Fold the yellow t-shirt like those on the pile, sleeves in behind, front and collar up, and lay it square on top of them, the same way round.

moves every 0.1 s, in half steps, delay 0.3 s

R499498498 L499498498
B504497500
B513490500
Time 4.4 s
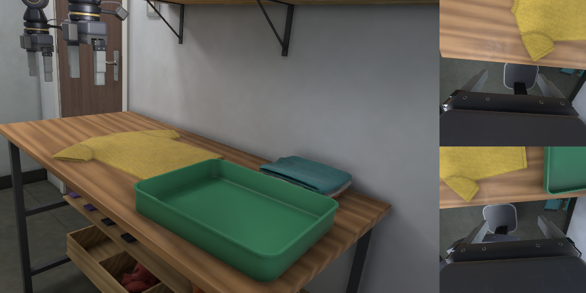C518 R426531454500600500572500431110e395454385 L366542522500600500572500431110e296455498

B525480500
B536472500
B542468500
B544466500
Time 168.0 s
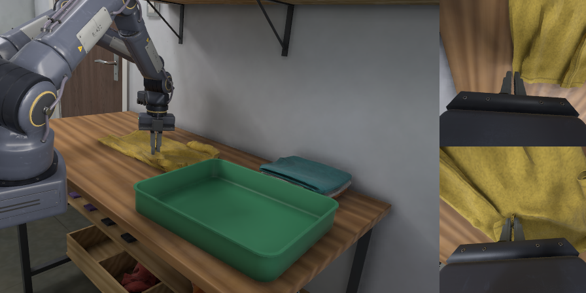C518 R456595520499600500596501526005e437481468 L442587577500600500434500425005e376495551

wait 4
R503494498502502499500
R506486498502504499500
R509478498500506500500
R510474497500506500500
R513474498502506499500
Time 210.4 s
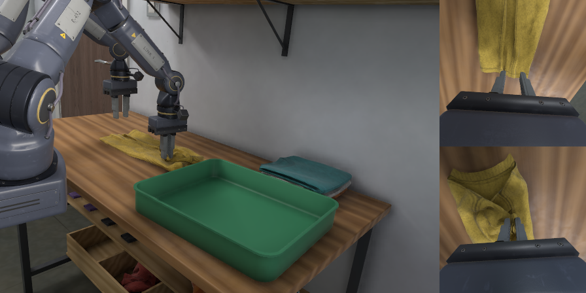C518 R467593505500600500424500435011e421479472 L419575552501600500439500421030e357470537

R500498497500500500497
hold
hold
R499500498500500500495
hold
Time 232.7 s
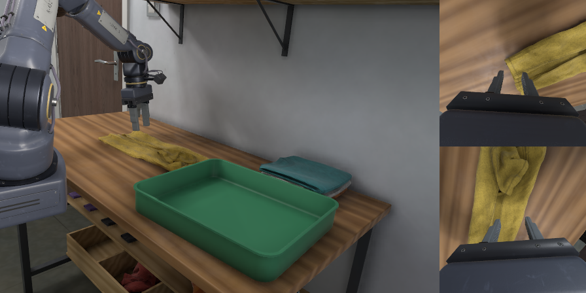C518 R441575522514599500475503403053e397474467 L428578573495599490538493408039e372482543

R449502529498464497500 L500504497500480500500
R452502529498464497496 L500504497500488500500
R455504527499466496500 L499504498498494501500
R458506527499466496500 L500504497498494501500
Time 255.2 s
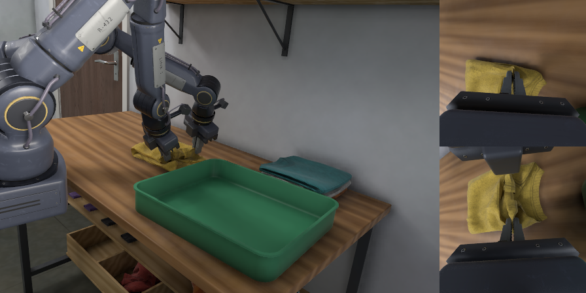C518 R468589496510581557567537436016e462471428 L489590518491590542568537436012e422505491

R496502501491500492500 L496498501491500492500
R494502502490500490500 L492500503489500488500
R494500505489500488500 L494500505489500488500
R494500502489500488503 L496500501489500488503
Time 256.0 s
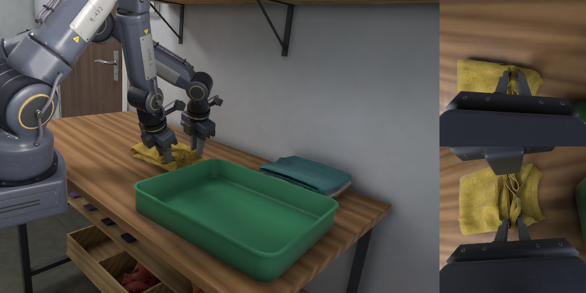C518 R468590496520586547571521433022e448466442 L489590518502595531571520433019e418497497

R504500495494500495500 L504502495494500495500
R505500494494500495496 L505500494495500494500
R506498491495500494500 L506500491495500494500
R509498488495500494500 L509500488495500494497
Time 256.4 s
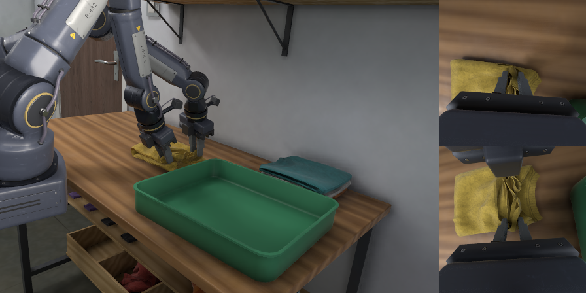C518 R469590495524587544572515432023e443465446 L490592517506596527572514432022e418497498

R512500486495500494500 L512500486496500495496
R514500485494500495500 L514500485496500495508
R514500485495500496500 L515498484495500494500
R515498484496500495500 L515498484495500494500
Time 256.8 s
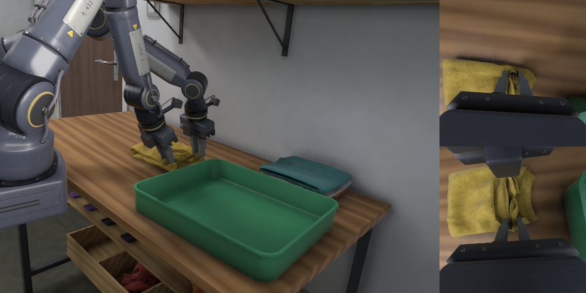C518 R471590493528587540572509431019e439465448 L492592515511597523572509432022e418497499

R517500482496500495500 L515498484496500495500
R515500484496500495500 L515498484496500495500
R515498484496500495500 L515498484496500495500
R512498486 L512500486
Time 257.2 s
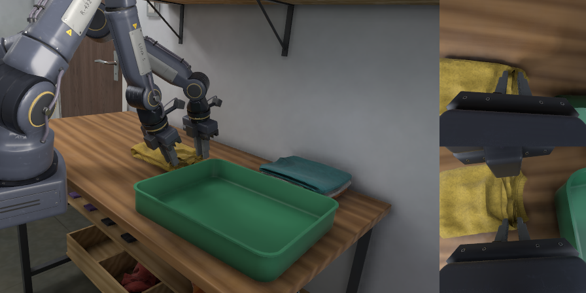C518 R475590489531587537573504431019e439465448 L496592512514597520573504431020e418498498

R509498488499500498500 L509498488499500498500
R507498490 L509498488
R507496492 L507494492
R507492492499502498503 L505492494
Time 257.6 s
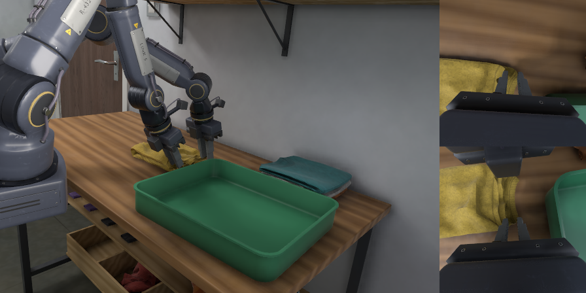C518 R478591486533587536573501431019e440465447 L499592508516597518573501431020e419500497

R504486495 L504488495
R502484496500500500506 L501484494499502498505
R499486498 L499484498
R497486502500500500506 L497484502500500500510
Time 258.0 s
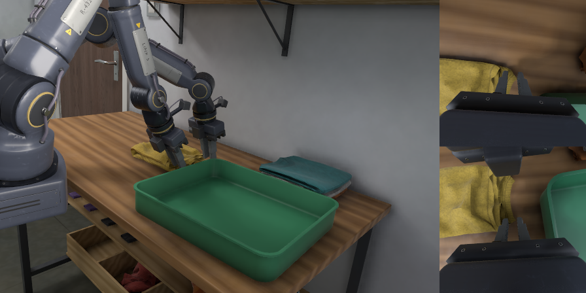C518 R480590485534587535572500431019e440464446 L501591507516597518573500431020e420501496

R494486505501500502500 L494486505501500502500
R490486507501500502508 L490484507502500503508
R489488508502500503500 L487484510
R486488511502500503509 L486482511504500502509
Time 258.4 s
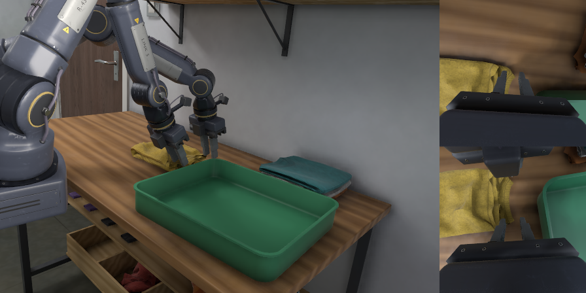C518 R480587485533587535572500431031e439462443 L501588507517597518572500431030e419499497

R484488512502500503500 L484484512505500504500
R482488513504500502500 L484486512
R487492510 L487490510501500502500e496494511
Le500502510
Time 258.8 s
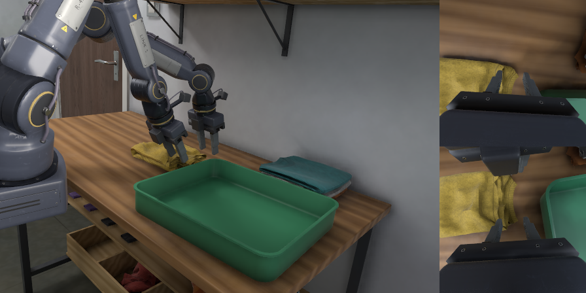C518 R478584487531588537572503431048e438461441 L499585509514597520572503431047e418496497

hold
hold
R498502501501500502503 L498502501501500502504
R497504502502500503508 L497504502502500503508
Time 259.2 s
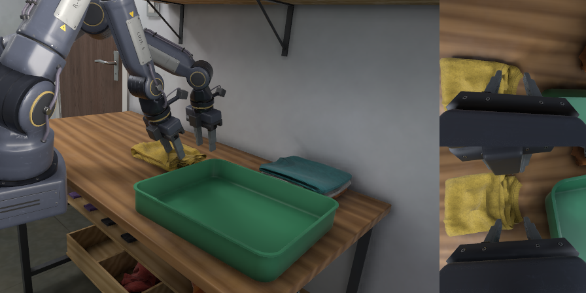C518 R476583488531587538572505431048e437461441 L497583510513597521572505431047e417495498

R498506504504500505500 L495508504504500502500
R496508505504500505513 L494508505505500504506
R495510506505500504500 L494510505504500505500
R494510505505498504505 L495510506504500505505
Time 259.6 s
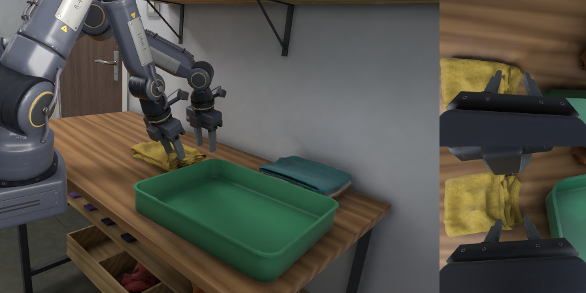C518 R476584489529587539572507431048e440461440 L497584511512597522572507431055e418497498

R494510505504498505500 L493510508505500504500
R496508505504500505503 L494510505505500504503
R495508504504500505500 L494508505505498504500
R495506504 L495506504
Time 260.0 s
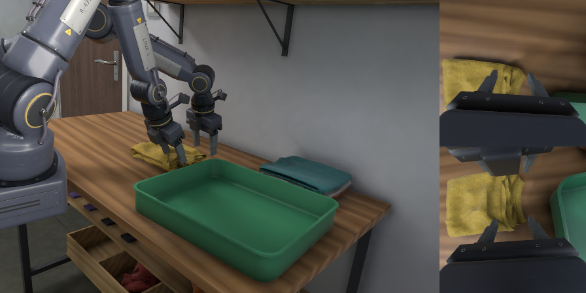C518 R475586490526587542572511432066e445463439 L496587512509596525572511431066e419499497

R497502502501500502500 L496502501501500502500
hold
hold
hold
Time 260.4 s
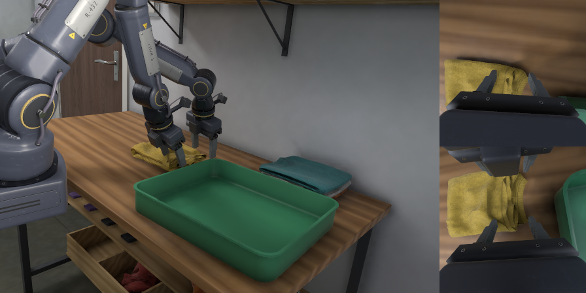C518 R475588491524587544572515432069e448465438 L495589513506596528572515432069e420501496

R497502500 L498504501
R497508500502500499500 L498508501
R497514500 L497514500
R497514500 L497514500
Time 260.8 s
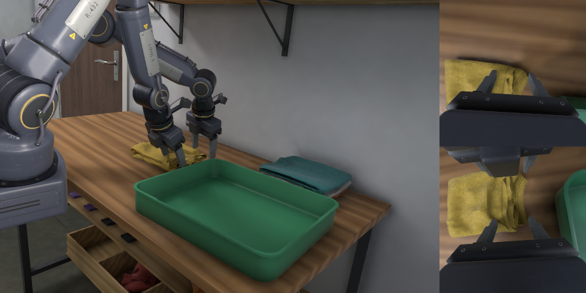C518 R475588491523587544572515432069e448465438 L495589513506596528572515432069e420501496

R497516500 L497516500499502498500
R497516500 L497514500
R497512500 L497514500
R498508501 L497510500
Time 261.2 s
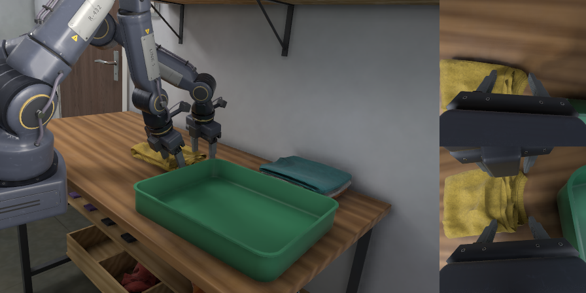C518 R475592491524586544572515432069e450467441 L495592513506596527572515432069e421502496

R498504501
L497500500
hold
hold
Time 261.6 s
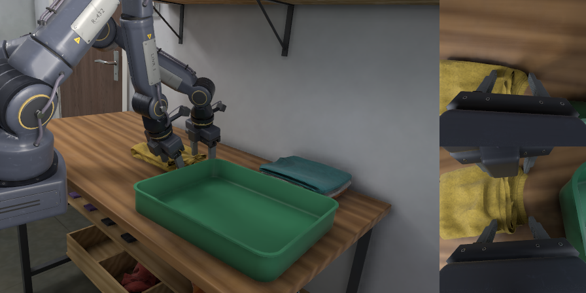C518 R475594491524586545572515432069e452469442 L495595513506596527571515431069e421503496

hold
R497500500 L498500501
R497502500 L498504501
R497504500 L497506500
R497506500 L497506500
R498506501 L497508500
R498506501
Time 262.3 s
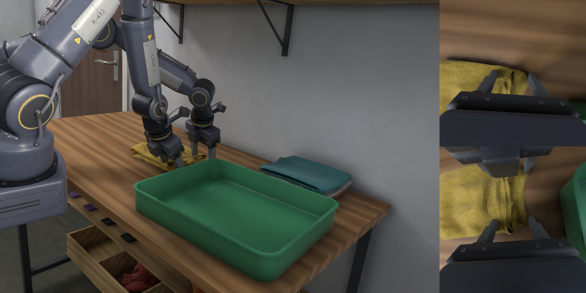C518 R475595491524586544572515432069e452469443 L495595513507596527571514432069e421504496

R498506501500500500493 L497506500500500500493
R498504501
L497508500
hold
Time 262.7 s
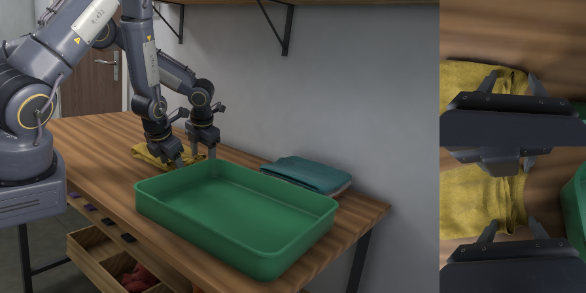C518 R475595491525586544572514432069e451469444 L495596513507596527572514431069e421504496

L496506501
hold
R497502502501500502495 L496506501501500502496
hold
R497502502 L494506502
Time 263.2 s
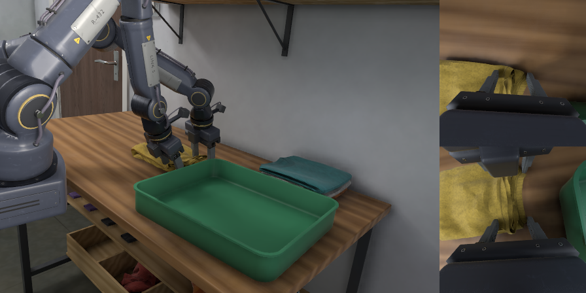C518 R475595491525586544572514432062e451470444 L495596513508596527572513431062e421504496

hold
R495502504501498502494 L495506504501500502494
R495504504
L494506502
hold
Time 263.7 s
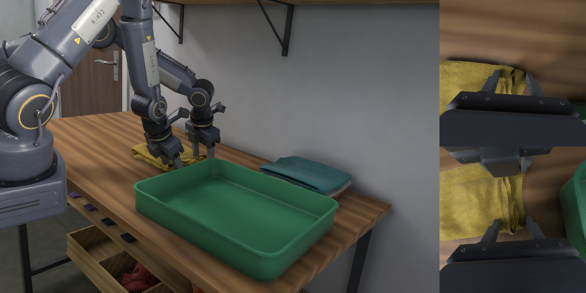C518 R475595491524586544572515432052e452470444 L495596513508596527571513431052e421504496

R497502502500500500495 L492506503501498502494
R495502504
L494506502501500502500
R497502502 L494508502
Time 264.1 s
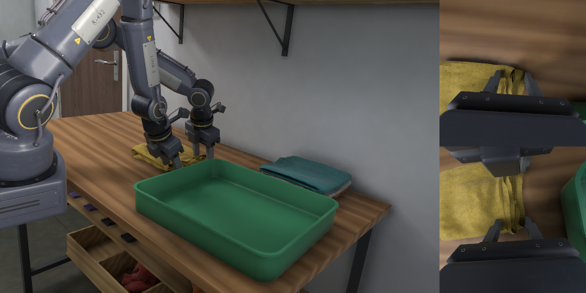C518 R474595491524586544572514432047e451470444 L495596513508596527572514432046e421504496

R497504502501500502494 L494508502501500502495
L492506503
R498504501500500500500
L494508502
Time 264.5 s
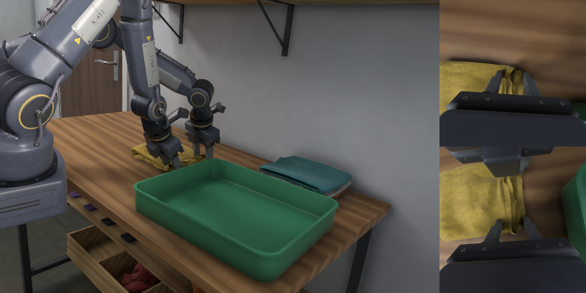C518 R474596491524586544572515432042e452470444 L495596513507596527572514432042e421504496

R497502502500500500494 L495508504500500500494
hold
L494506502
R497504500
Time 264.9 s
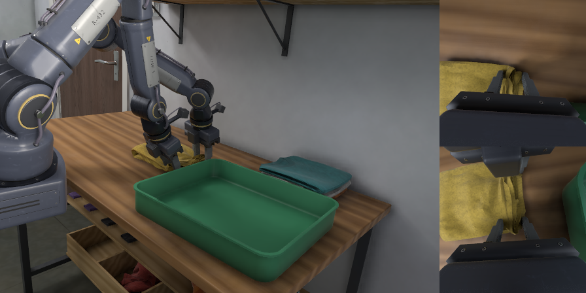C518 R474595492524586545572515432036e451470445 L495596513507596527572514432036e421503496

R497504500500500500495 L494508502501500502495
hold
R499504498
hold
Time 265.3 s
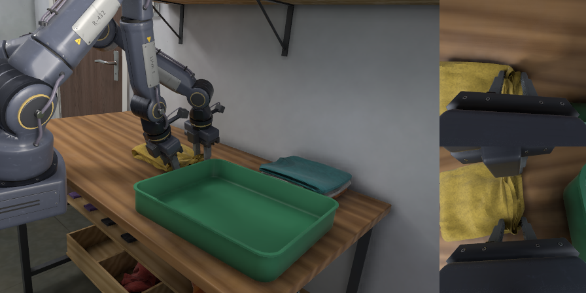C518 R474595492524586545572516432031e452470444 L495596514507596527572514432032e421503496

R497504500497500500494 L494506502498500501493
hold
L496508501500500500500
L496508501
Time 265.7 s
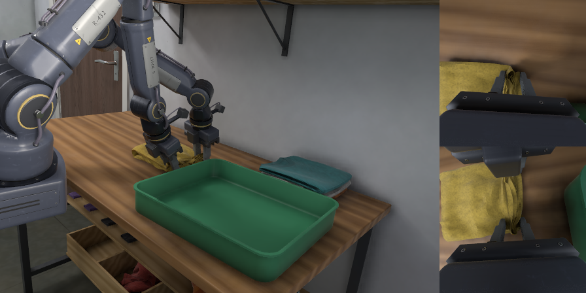C518 R473595492524586545572516432026e452470444 L494596514507596527572514432026e421503496

R499504498499500498494 L496508501500500500494
R497504500 L494508502
hold
hold
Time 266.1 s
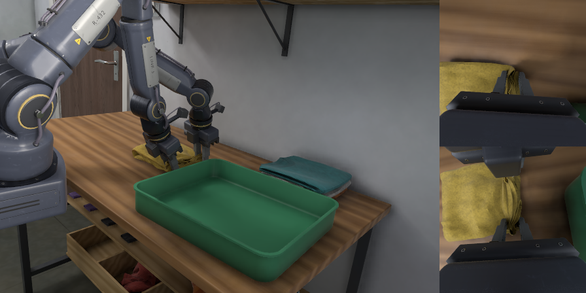C518 R473595492524586545572516432021e452470445 L494596514507596528572515432021e421503496

R499504498497500500493 L496506501500500500493
hold
R499506498498500501492 L497508500500500500492
R499506498498502501492
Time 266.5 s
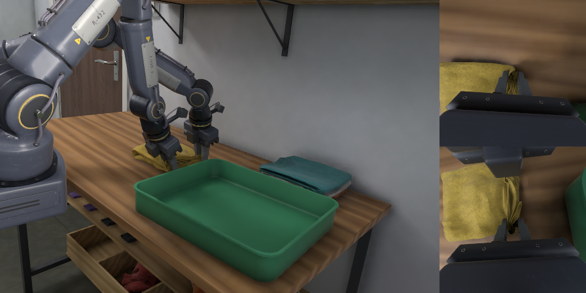C518 R473595493524586545572515433016e451470445 L494596514507596528572515432016e421503497

L497508500500500500494
R497504500 L496508501499500498494
R497504500497500500497 L496508501499500498497
R496504501499500498497 L496508501
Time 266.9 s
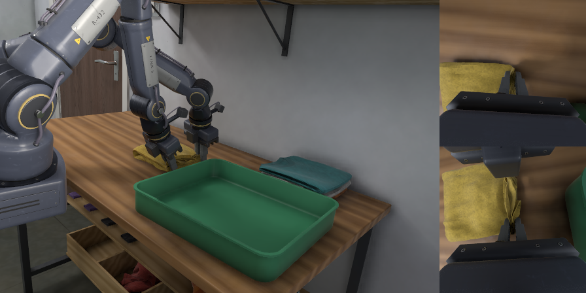C518 R473595493524586545572515432010e451470445 L494596514507596528571515432009e421503497

R496504501500500500495 L494506502500500500495
hold
hold
R496504501
